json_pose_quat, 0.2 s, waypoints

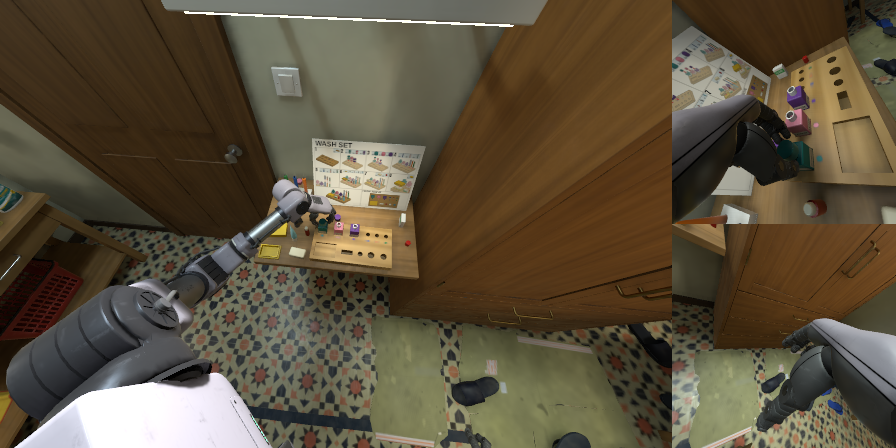R 270 -329 83, 0 0 -100, 100 0 0, 96, tips 15 -12 123, 26 105 124, 5 106 125, -16 106 122, -40 102 103. L 487 404 99, -2 0 -100, -89 45 2, 34, tips 15 -22 124, 23 -71 125, 5 -71 125, -11 -40 65, -27 -38 59. Base. Head 45 60. Camera 207 48 856, 35 36 -87, 71 -70 0
{"right": {"position": [0.270, -0.329, 0.083], "rotation": [0.001, -0.707, -0.707, -0.001], "gripper": 0.096, "thumb": [0.015, -0.012, 0.123], "index": [0.026, 0.105, 0.124], "middle": [0.005, 0.106, 0.125], "ring": [-0.016, 0.106, 0.122], "little": [-0.040, 0.102, 0.103]}, "left": {"position": [0.487, 0.404, 0.099], "rotation": [0.007, 0.524, -0.851, -0.007], "gripper": 0.034, "thumb": [0.015, -0.022, 0.124], "index": [0.023, -0.071, 0.125], "middle": [0.005, -0.071, 0.125], "ring": [-0.011, -0.040, 0.065], "little": [-0.027, -0.038, 0.059]}, "base": [0.000, 0.000, 0.000], "head": [0.790, 1.045]}

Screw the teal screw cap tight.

{"right": {"position": [0.270, -0.330, 0.083], "rotation": [0.000, -0.707, -0.707, -0.001]}, "left": {"position": [0.488, 0.403, 0.099], "rotation": [-0.001, 0.718, -0.696, -0.003], "gripper": 0.035, "index": [0.023, -0.070, 0.125], "ring": [-0.011, -0.040, 0.066]}}
